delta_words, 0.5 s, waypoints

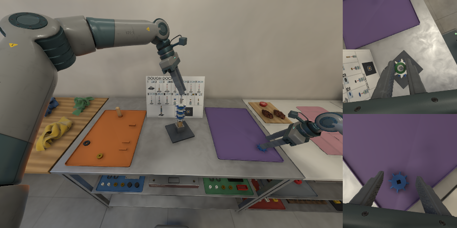R 519 529 391, -28 91 32, 76 0 65, 74. L 54 279 517, 41 91 -11, -28 1 -96, 25. Base. Head 1 40. Camera 589, 0 64 77, 100 0 0

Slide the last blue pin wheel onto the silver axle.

R down 14 away 1 tipaway 0 L down 7 away 1 close 4 B500500500 E501500
